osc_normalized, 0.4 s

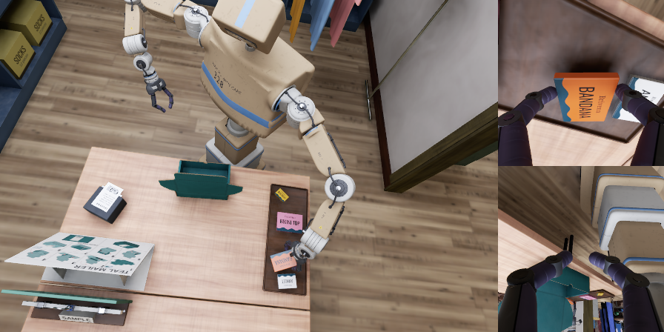R 242 -266 140, 0 50 -87, -100 0 0, 19, tips 0 -18 146, 0 17 147. L 285 627 46, 7 -3 -100, 43 90 0, 69, tips 0 49 146, 0 -37 147. Base. Camera 645 509 1303, -38 -22 -90, -71 69 13

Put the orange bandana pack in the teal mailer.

[-0.002, 0.001, 0.001, 0.000, 0.000, 0.000, 0.69, 0.000, 0.000, 0.000, 0.000, 0.000, 0.000, -0.003, -0.003, 0.199, 0.000, 0.000, 0.000, 0.17, 0.000, -0.048, 0.001, 0.000, 0.069, -0.013, 0.000, 0.000, 0.000]
